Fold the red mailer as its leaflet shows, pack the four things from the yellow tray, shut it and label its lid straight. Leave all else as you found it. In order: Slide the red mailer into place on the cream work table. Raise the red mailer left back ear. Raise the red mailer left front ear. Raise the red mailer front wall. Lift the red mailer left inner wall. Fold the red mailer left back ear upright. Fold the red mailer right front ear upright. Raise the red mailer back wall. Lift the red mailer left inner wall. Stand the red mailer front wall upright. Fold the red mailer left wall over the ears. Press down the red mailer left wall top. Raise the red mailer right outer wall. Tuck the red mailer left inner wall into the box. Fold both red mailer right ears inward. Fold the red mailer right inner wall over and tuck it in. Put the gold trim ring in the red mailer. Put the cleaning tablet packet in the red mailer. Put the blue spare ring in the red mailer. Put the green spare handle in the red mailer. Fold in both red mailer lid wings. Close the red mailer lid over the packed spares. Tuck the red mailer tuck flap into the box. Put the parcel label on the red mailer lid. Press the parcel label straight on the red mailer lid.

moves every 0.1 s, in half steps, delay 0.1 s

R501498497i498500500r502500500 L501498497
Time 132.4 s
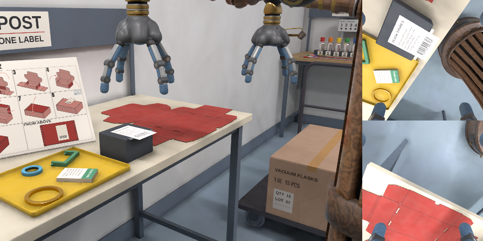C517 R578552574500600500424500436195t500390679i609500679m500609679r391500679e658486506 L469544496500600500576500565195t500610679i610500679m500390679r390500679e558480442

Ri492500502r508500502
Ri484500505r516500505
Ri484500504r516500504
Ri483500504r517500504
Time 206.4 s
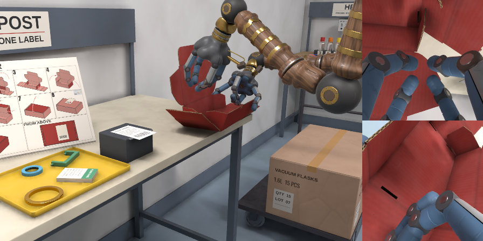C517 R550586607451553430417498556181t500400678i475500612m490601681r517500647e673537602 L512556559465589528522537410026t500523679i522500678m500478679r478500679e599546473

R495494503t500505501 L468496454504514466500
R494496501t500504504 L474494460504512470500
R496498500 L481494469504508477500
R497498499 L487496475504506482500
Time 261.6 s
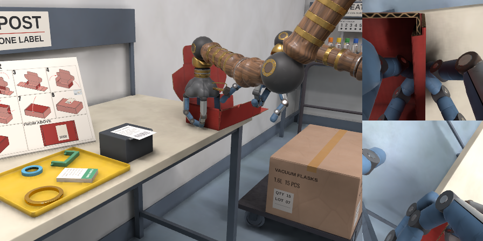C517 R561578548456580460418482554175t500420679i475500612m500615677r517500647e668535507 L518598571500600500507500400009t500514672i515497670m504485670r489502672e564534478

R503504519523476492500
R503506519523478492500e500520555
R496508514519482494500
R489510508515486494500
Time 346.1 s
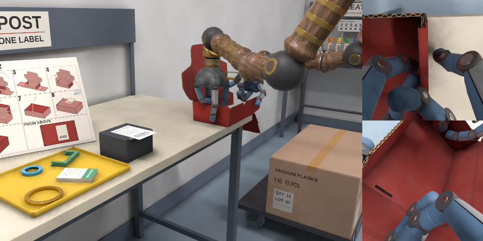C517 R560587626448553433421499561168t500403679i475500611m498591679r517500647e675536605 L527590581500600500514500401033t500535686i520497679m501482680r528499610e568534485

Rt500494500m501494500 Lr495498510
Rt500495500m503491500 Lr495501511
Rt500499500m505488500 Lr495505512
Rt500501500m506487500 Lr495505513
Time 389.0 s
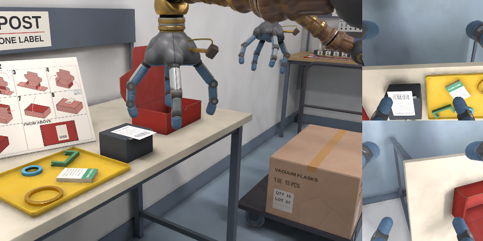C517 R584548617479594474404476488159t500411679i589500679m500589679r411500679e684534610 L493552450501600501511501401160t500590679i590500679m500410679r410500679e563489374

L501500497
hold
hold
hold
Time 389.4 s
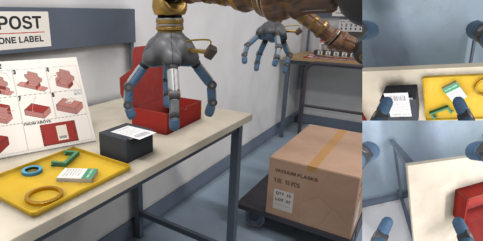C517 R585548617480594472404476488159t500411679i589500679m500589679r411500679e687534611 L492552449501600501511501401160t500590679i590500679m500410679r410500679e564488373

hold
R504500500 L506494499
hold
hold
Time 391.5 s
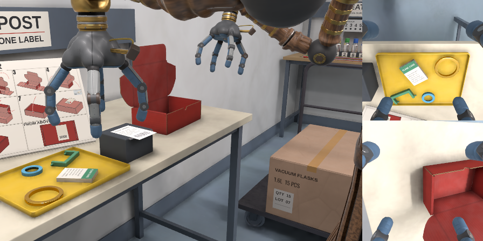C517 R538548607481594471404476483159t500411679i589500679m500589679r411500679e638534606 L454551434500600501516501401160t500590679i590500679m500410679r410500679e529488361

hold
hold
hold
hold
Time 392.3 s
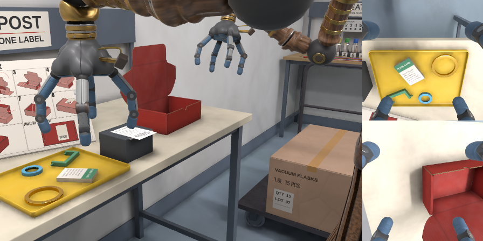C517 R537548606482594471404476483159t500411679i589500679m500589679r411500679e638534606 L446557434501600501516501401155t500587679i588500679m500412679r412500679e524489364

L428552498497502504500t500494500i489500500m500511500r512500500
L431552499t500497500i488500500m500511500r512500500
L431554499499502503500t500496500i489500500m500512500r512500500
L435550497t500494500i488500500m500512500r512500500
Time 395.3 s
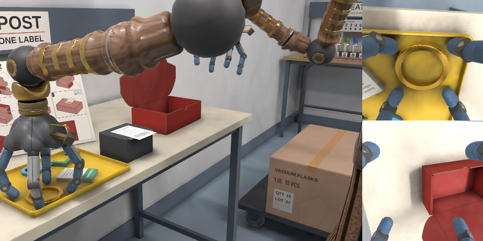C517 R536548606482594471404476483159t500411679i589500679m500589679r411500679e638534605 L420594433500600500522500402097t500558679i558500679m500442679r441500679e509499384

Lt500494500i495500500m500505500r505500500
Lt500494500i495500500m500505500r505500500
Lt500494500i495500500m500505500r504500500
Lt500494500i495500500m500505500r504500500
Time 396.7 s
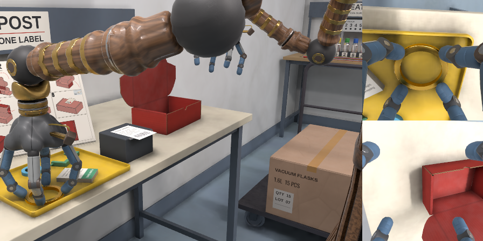C517 R536548606482594471404476483159t500411679i589500679m500589679r411500679e638534605 L420594433500600500522500402071t500544678i547500678m500453678r457500678e509499384

Lt500497499i492500498m500506498r507500498
Lt500497499i491499498m500507498r508500498
Lt500497499i490499497m500508498r509499497
Lt500496499i489499497m500509498r510499497
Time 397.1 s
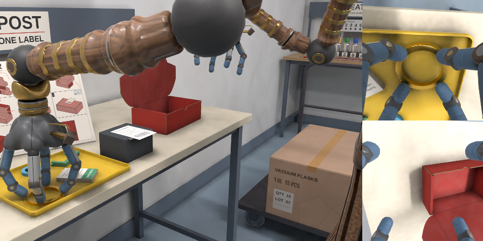C517 R536548607482594471404476483159t500411679i589500679m500589679r411500679e638534606 L420594433500600500522500402064t500540677i544501678m500456678r457501678e509499384

Li488499496m500510497r511499496
Lt500495498
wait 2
L503474501
L503446501e493476483
L502420499m500509497e490466478
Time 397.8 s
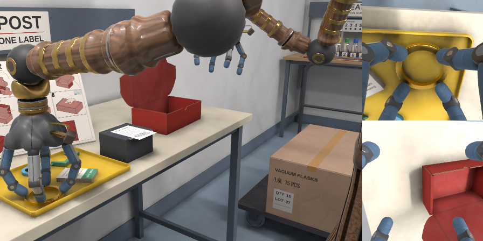C517 R536548606482594471404476483159t500411679i589500679m500589679r411500679e638534606 L420592433500600500522500402063t500540677i543501678m500457678r458499678e509499383

L503412501e491466480
L503440501e492476489
L502478499
L503498501
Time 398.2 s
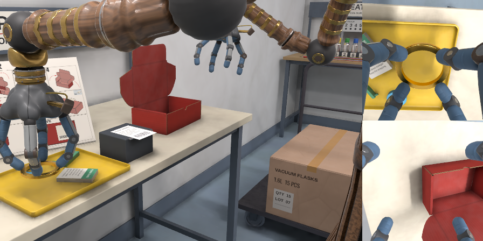C517 R537548606482594471404476483159t500411679i589500679m500589679r411500679e638534606 L420577433499600500522500402063t500540677i543501678m500457678r458499678e508492378

hold
L506496506
L518494542
L531492581
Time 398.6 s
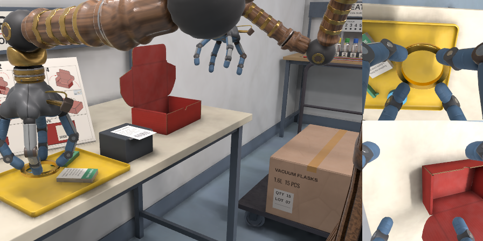C517 R536548606482594471404476483159t500411679i589500679m500589679r411500679e638534606 L420577434500600500522500402063t500540677i543501678m500457678r458499678e508492379

L538490600
L537490601e478512535
L537490598e474510537
L538490600e475512541
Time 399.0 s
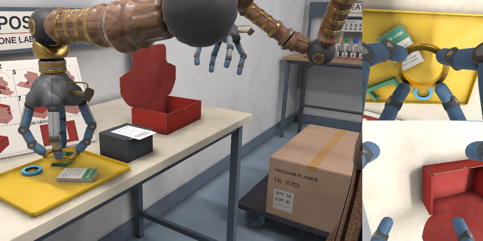C517 R536548607482594471404476483159t500411679i589500679m500589679r411500679e638534606 L427575453500600499522500402063t500540677i543501678m500457678r458499678e505496384

L537492598e475516546
L537492598e472514549
L538490600e471514552
L537490598e471512555
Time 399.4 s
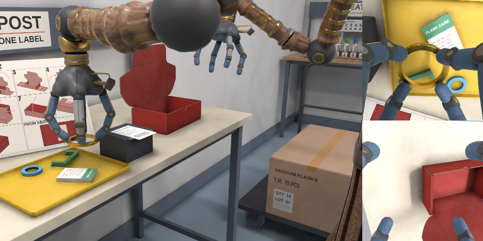C517 R536548606482594471404476483159t500411679i589500679m500589679r411500679e638534605 L434574474500600500522500402063t500540677i543501678m500457678r458499678e500498393

L537490598e471512559
L537490598e471510564
L537490598e471510568
L537492598e472508570
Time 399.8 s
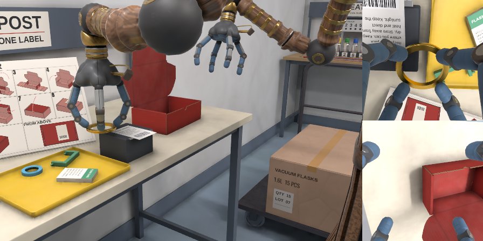C517 R536548607482594471404476483159t500411679i589500679m500589679r411500679e638534606 L442572496500600499522499402063t500540677i543501678m500457678r458499678e494501405

L537492598e473506572
L537490598e475504575
L539492597e478506578
L541492596e481504579
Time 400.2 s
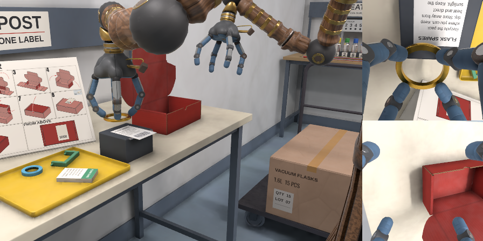C517 R536548607482594471404476483159t500411679i589500679m500589679r411500679e638534605 L450570518500600499522499402063t500540677i543501678m500457678r458499678e488502421

L546494593e485504577
L551496590e489504576
L555496589e492504577
L557496588e495502578
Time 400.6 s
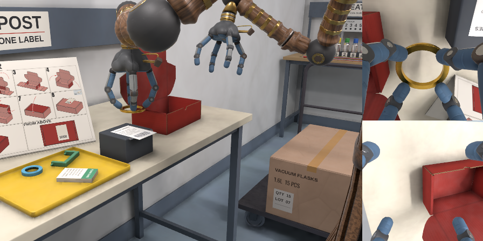C517 R537548607482594471404476483159t500411679i589500679m500589679r411500679e638534605 L460569538500600499522499402063t500540677i543501678m500457678r458499678e485503438

L557498588e498502581
L555500589e501500581
L555504589e504498582
L551516581e509500579
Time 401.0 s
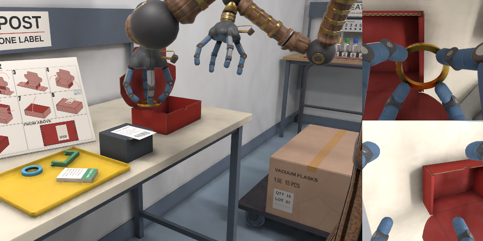C517 R537548607482594471404476483159t500411679i589500679m500589679r411500679e638534605 L472569558500600499522499402063t500540677i543501678m500457678r458499678e485504455

L537548560e518512558
L519576535e525522537
L505584513e524524519
L498576501e521520509
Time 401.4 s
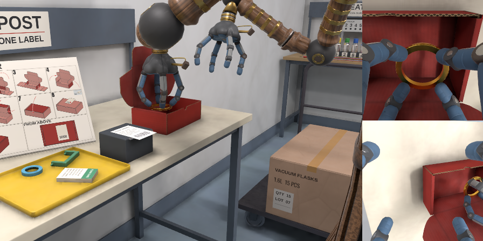C517 R537548607482594471404476483159t500411679i589500679m500589679r411500679e638534605 L480579572500600499522499402063t500540677i543501678m500457678r458499678e488506469

L498562496e516518505
L498546496e512512505
L498526496
hold
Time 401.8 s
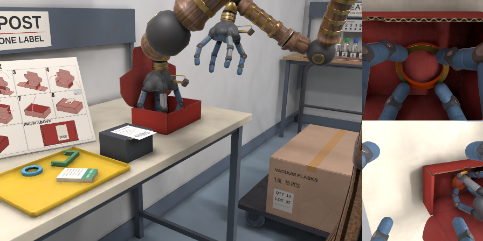C517 R537548607482594471404476483159t500411679i589500679m500589679r411500679e638534605 L480593573500600499522499402063t500540677i543501678m500457678r458499678e492509470

hold
hold
L502502495t500497499i491500497m500507497r509500497
L503498494t500505500i500500499m500499499r500500499
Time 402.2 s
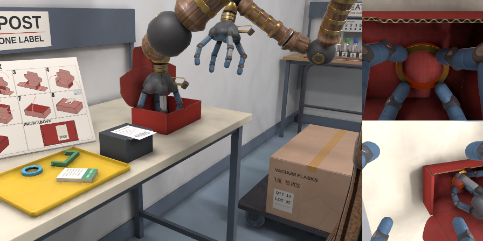C517 R537548607482594471404476483159t500411679i589500679m500589679r411500679e638534605 L479594573500600500522500402063t500540677i543500678m500457678r458500678e492510470

L503472494t500514502i510500501m500489501r490501501
L502438495t500516502i513499501m500486502r486500501
L499412494i513500501r487500501
L497406490t500505500i507500500e473470492
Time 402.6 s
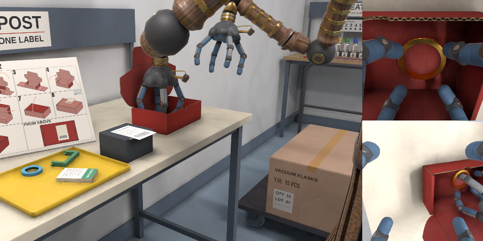C517 R537548607482594471404476483159t500411679i589500679m500589679r411500679e638534605 L480586572500600500522500402087t500554679i553500679m500447679r448500678e491509469

L482420467500500500500e473474471
L467444438e479484448
L456470419e488492432
L450488409e494498426
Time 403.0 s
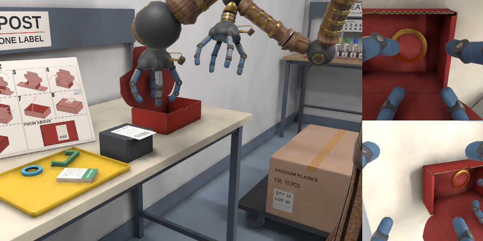C517 R537548607482594471404476483159t500411679i589500679m500589679r411500679e638534605 L475571564499600501522501402093t500557679i557500678m500444679r443500679e486504461

L448498405e497500424
L449498407e500498425
L450496409e502494428
L450496409e504494432
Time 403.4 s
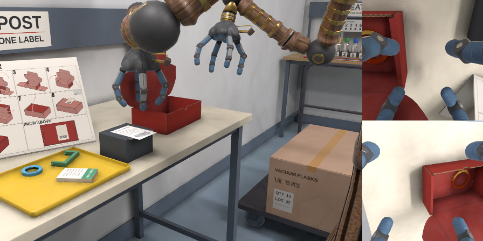C517 R537548607482594471404476483159t500411679i589500679m500589679r411500679e638534605 L463570544499600501522501402093t500557679i557500678m500444679r443500679e485504443

L454500407499494498500e508496432
L459504404499490498500e516498432
L464506401498486501500e523504433
L469508401498482501500e526506436
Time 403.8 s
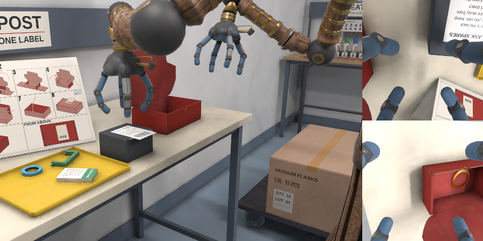C517 R537548607482594471404476483159t500411679i589500679m500589679r411500679e638534605 L453570523500600501526501404093t500557679i557500678m500444679r443500679e488504426

L472510402500478500500e527506437
L470510403500478500500
L470510403497480499500
L472510402497480499500
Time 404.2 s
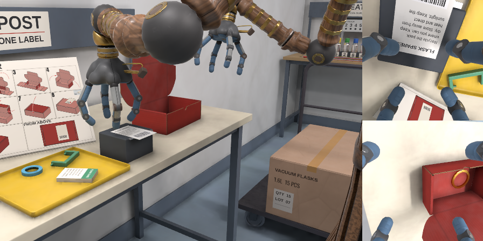C517 R537548607482594471404476483159t500411679i589500679m500589679r411500679e638534605 L446573501500600501541501409093t500557679i557500678m500444679r443500679e495506411

L471510400498478501500
L471508400500478500500e531498452
L472508402500480500500e526494456
L472510402498480501500e526494461
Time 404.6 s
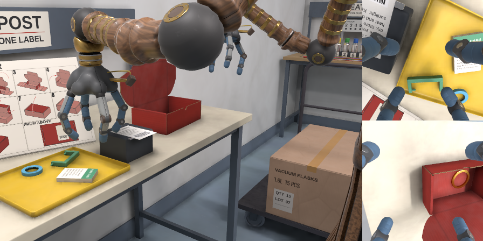C517 R536548607482594471404476483159t500411679i589500679m500589679r411500679e638534606 L439575480500600501555501417093t500557679i557500678m500444679r443500679e503507399

L472510402498478501500e527496465
L474508410500480500500e522496470
L486504444500488500500
L497498481
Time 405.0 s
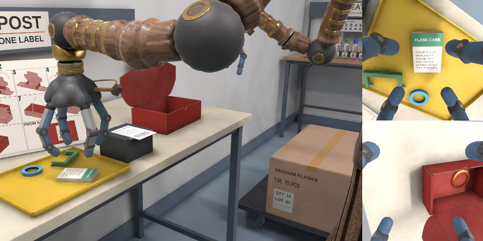C517 R536548606482594471404476483159t500411679i589500679m500589679r411500679e638534605 L432578459500600501567501426093t500557679i557500678m500444679r443500679e510506390

hold
hold
hold
hold
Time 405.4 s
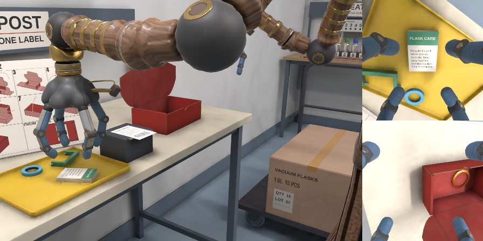C517 R536548607482594471404476483159t500411679i589500679m500589679r411500679e638534606 L432578459500600501567501426093t500557679i557500678m500444679r443500679e510506389

L504498498
hold
hold
hold
L504528503498500501500t500506500i505500500m500494500r494500500
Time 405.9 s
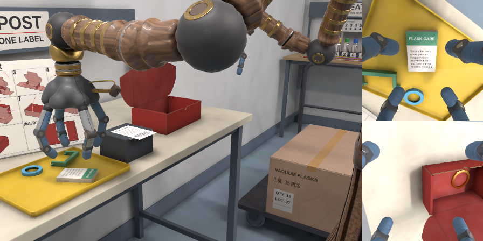C517 R536548606482594471404476483159t500411679i589500679m500589679r411500679e638534606 L432578459500600501567501426093t500557679i557500678m500444679r443500679e511506389

L504556503t500507500i507500500m500492500r493500500
L502562504
L501550502
L503540501
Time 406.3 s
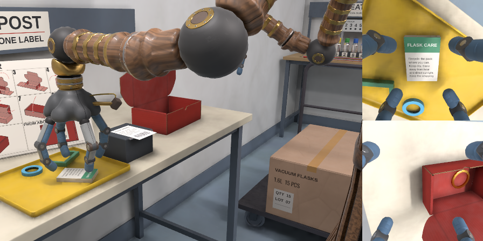C517 R536548607482594471404476483159t500411679i589500679m500589679r411500679e638534606 L432587459500600500567500426105t500563679i563500678m500438679r437500679e512509392

L504532500
L503518501
hold
L503496501
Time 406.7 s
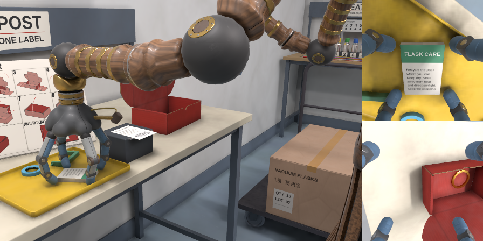C517 R536548606482594471404476483159t500411679i589500679m500589679r411500679e638534606 L432595459500600500567500426107t500563679i564500678m500436679r437500679e513511394

hold
Lt500497500i498500500m500503500r502500500
Lt500495500i495500500m500505500r505500500
Lm500505500
Lt500495500i495500500m500505500r505500500
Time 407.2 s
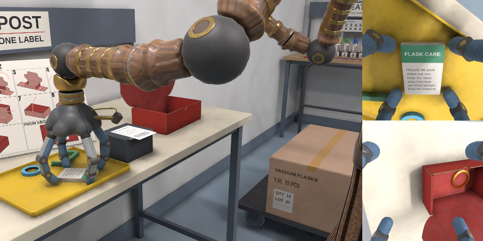C517 R536548606482594471404476483159t500411679i589500679m500589679r411500679e638534606 L432595459500600500567500426103t500561679i562500678m500438679r438500679e513511393

Lt500495500i496500500m500506500r505500500
Lt500495500i496500500m500506500
Lt500495500i496500500m500506500r505500500
Lt500495500i496500500m500506500r505500500
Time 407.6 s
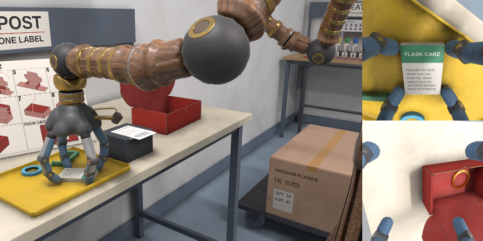C517 R536548607482594471404476483159t500411679i589500679m500589679r411500679e638534606 L432595459500600500567500426090t500555679i557500679m500445679r444500679e513511394

Lt500499500i499500500m500502499r501500500
Lt500497499i494500499m500506498r505500499
Lt500494498i491500498m499510497r509499498
hold
Li493501498m499508498
hold
Li494502499
L503494501i494503499m498507498
